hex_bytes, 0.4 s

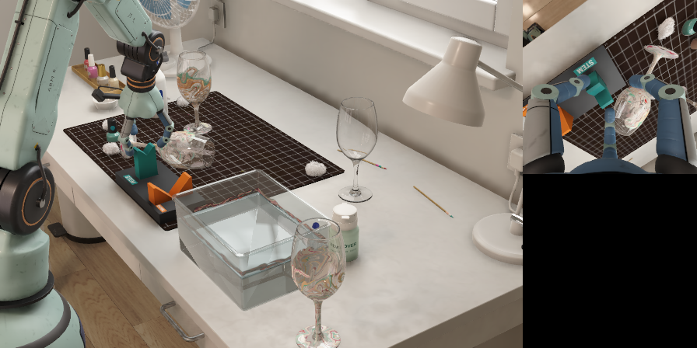R -287 770 1653, -12 96 24, 50 -15 85, 66, tips 0 -41 147, 35 20 147, -36 21 147. Base. Camera 878, -1 46 89, 100 3 0

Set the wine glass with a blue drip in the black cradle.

7597EB4367987129953AB8006C37FE92A8AE8086E98A1801800800800
